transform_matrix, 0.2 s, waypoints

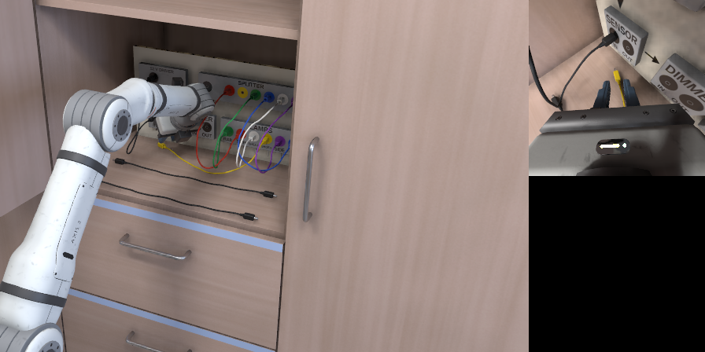R 780 126 46, 45 59 -66, 80 -60 0, 24. Base. Camera -530 -619 655, 85 31 -43, 36 -93 5
matrix: 0.399 0.797 0.453 0.780 0.531 -0.604 0.595 0.126 0.747 0.003 -0.664 0.046; gripper: 0.024
base: 0.000 0.000 0.000

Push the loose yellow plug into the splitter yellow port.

matrix: 0.399 0.797 0.453 0.799 0.531 -0.604 0.595 0.150 0.747 0.003 -0.664 0.030
